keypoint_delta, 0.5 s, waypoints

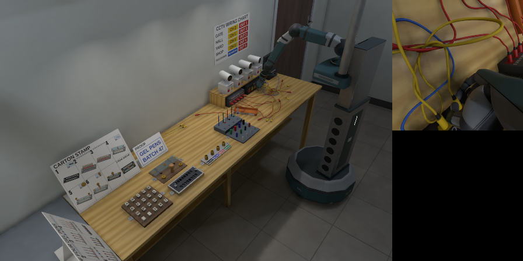R 478 1216 2258, 4 71 70, -57 59 -57, 2, tips 19 33 107, 20 55 108, 7 45 63. Base. Camera 1243, -4 59 81, 100 6 0

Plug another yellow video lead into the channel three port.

R492498508497503498502497503t500513493i503483487m500500499 B500500500
